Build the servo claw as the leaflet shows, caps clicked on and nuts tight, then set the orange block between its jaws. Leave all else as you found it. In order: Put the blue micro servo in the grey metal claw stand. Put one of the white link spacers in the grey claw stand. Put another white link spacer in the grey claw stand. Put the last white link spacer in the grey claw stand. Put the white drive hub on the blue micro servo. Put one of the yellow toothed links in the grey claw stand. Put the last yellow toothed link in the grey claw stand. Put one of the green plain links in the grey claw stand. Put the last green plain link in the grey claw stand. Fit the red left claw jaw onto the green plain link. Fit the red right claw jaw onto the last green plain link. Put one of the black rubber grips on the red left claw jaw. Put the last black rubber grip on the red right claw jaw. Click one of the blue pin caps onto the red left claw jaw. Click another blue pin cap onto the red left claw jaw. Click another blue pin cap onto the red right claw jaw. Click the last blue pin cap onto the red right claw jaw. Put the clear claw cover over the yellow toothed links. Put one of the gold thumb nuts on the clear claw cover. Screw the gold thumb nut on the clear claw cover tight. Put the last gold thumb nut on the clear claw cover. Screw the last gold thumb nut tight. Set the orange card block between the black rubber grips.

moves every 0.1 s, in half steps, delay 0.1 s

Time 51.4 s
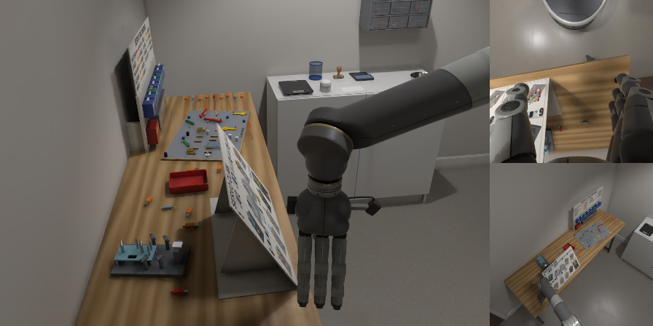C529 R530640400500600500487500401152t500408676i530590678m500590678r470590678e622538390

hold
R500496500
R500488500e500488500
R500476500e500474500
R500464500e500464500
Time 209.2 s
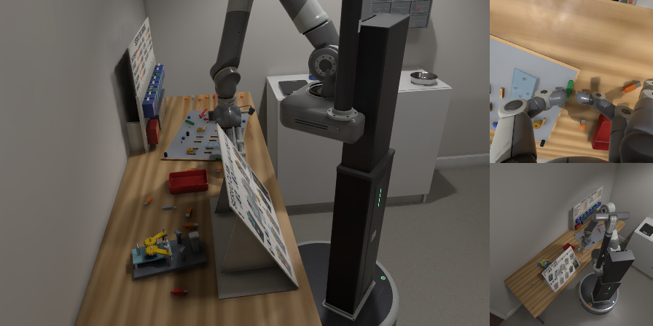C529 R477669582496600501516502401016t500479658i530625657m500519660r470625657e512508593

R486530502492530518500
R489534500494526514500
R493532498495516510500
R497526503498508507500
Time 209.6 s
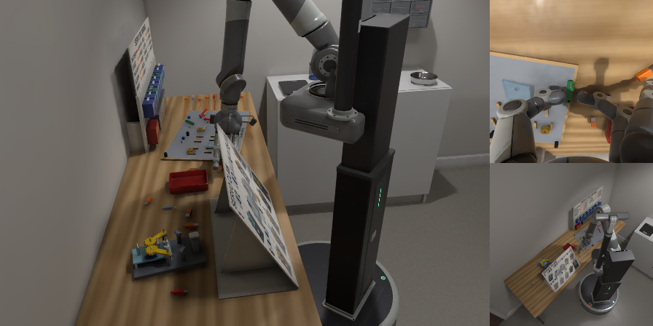C529 R474675581487599498499497400018t500479658i530625657m500520660r470625657e507510586

R500518503t500506500m500496500
R500508500m500495500
Rt500506500m500495500
Rt500504500m500495500
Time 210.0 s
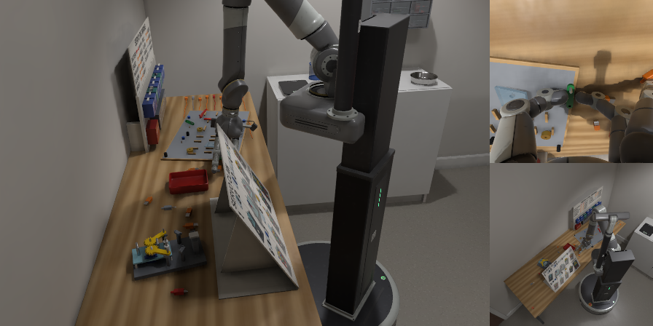C529 R474679582485599498497497400008t500484658i530625657m500515660r470625657e502513580

Rt500503500m500495500
Rt500503500m500495500
Rt500500498m500497498
Rt500503497i500497503m500493496r500497503
Rt500506495i500493506m500489493r500492506
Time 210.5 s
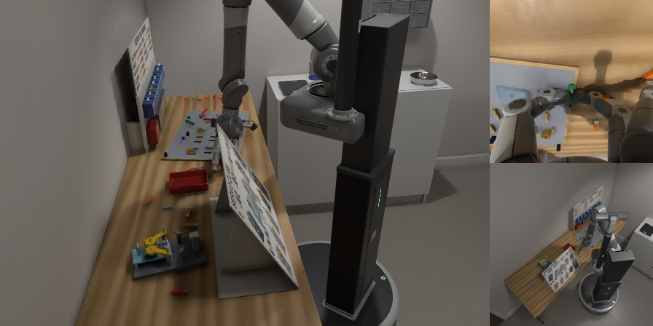C529 R474679582485599498497497400005t500484658i530624657m500513660r470624658e502513579

Ri500492506r500491507
Rt500508496i500492506m500488494r500492506
R501494501i500492506r500492506
R501488501i500492506r500492505
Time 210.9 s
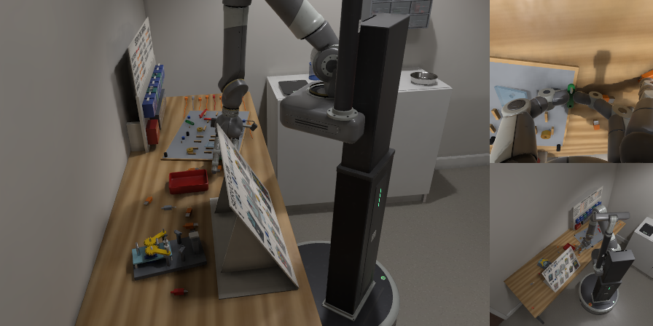C529 R474678582485599497497496400005t500484658i530620661m500513660r470615665e503513580

R501478501t500508495i500492506r500492505
R500472500i500492505r500492505
R500472500i500492505m500488493r500492505
R500476500i500492505r500492505
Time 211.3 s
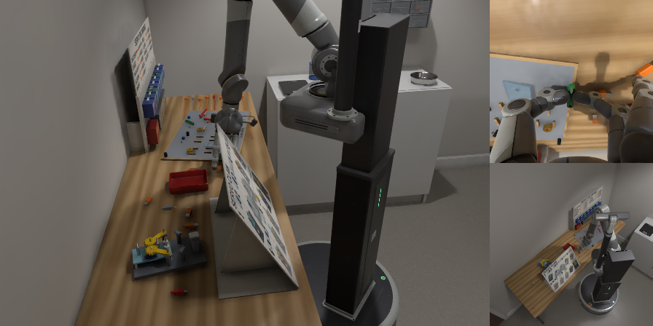C529 R474673582484599498497497400005t500484659i530609668m500513661r470605671e507510583

R500486500i500492505r500494503
R500494500i500492505
Ri500493504
Rr500498501
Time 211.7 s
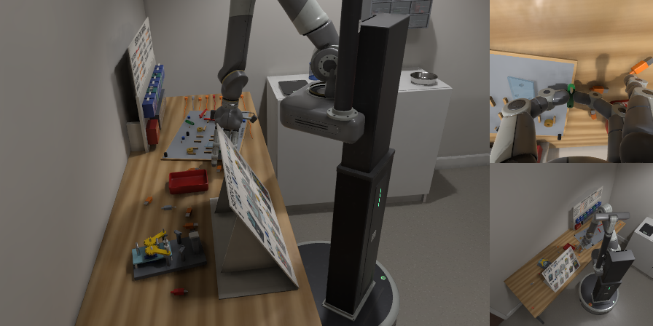C529 R474671582484599498497497400005t500484659i530600674m500513660r470598675e511507586

R499498499
R493486493
R487476482500500497500
R473474462500502497500
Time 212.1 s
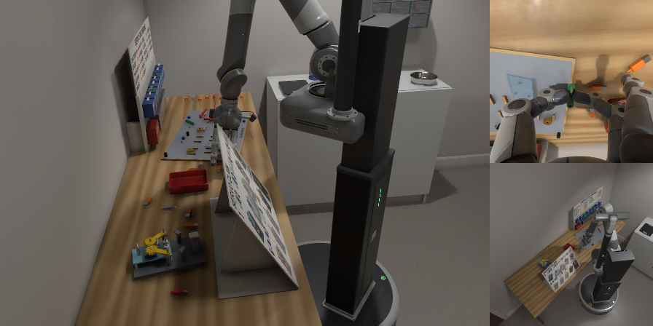C529 R473669580485599498497497400005t500484659i530597676m500513660r470596676e513507587

R456478440500504497500
R444482421500504494500
R438484415500504492500
R437484414500504492500
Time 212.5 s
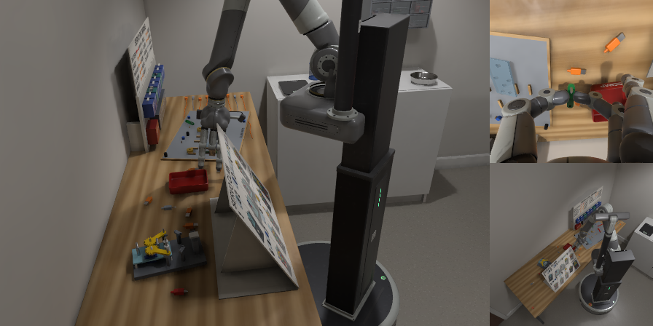C529 R461663564489599499494498400005t500484659i530597676m500513660r470596676e511508585

R437486411500504494500
R437486411500504494500
R441484410500504494500
R449484409500504497500
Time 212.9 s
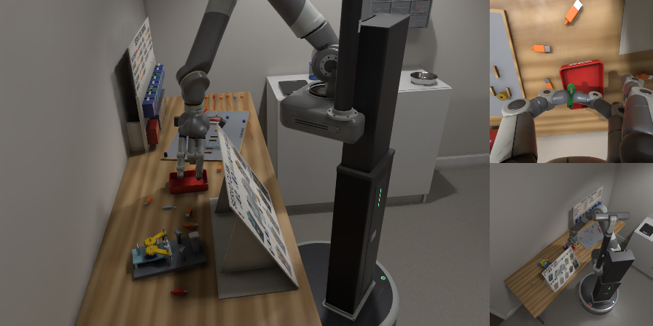C529 R449661547494600500491499400005t500484659i530597676m500513660r470596676e504512580

R454486403499504499500
R462486399499504499500
R466488398500506500500
R477488396499506501500
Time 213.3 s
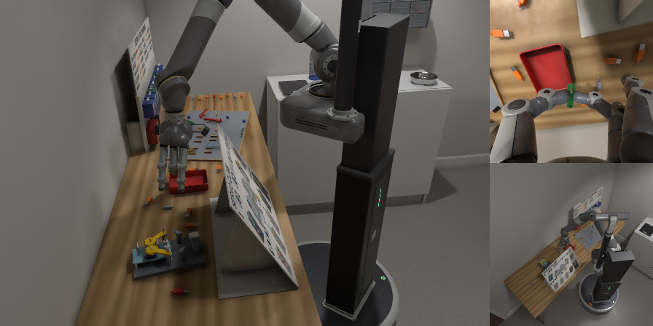C529 R439657522496600500486500401005t500484659i530597676m500513660r470596676e496519568

R486490393499506501500
R494490394500508503500
R502492392500508506500
R511494394500506506500
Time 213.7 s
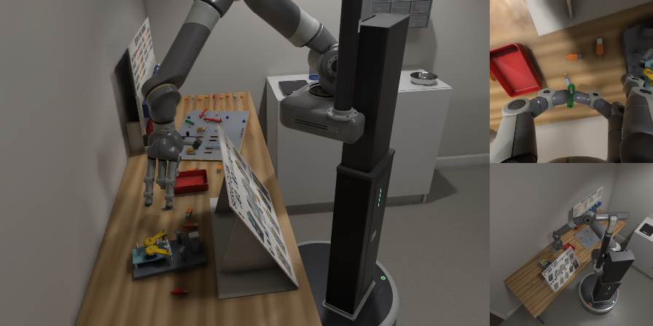C529 R437655501495600501481500402005t500484659i530597676m500513660r470596676e494523558

R519494393500506506500
R523496395500508506500
R526496395500508508500
R527496396500508508500
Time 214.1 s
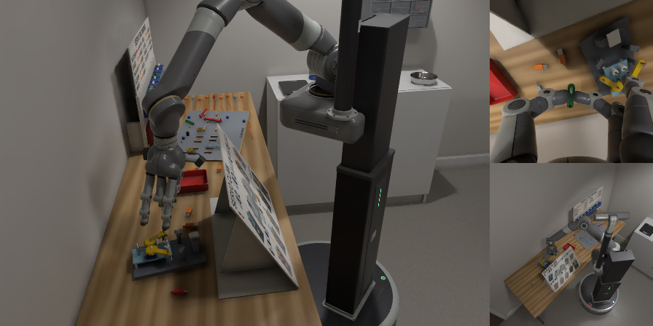C529 R441654477491600501475499403005t500484659i530597676m500513660r470596676e496528543

R527496396501508507500
R527500399500506506500
R524508408500506506500
R517524433500504506500
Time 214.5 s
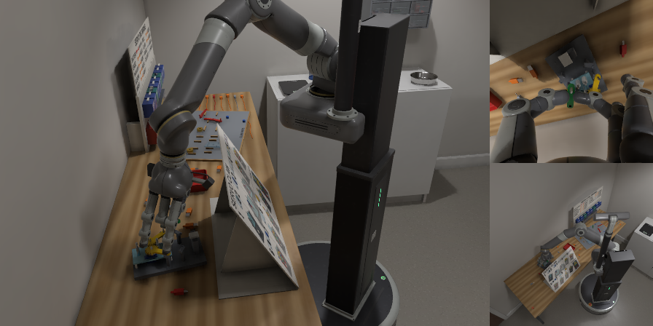C529 R447654455487599503470499405005t500484659i530597676m500513660r470596676e500534527

R510538461
R504536483
R502524496499500501500
R501514501
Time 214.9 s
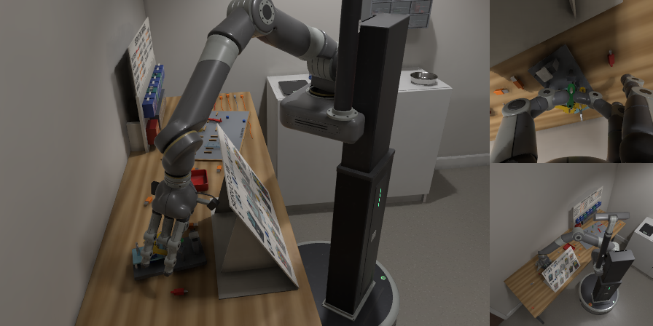C529 R449661447485599503469499405005t500484659i530597676m500513660r470596676e501542519

R501508501
hold
R500502500
hold
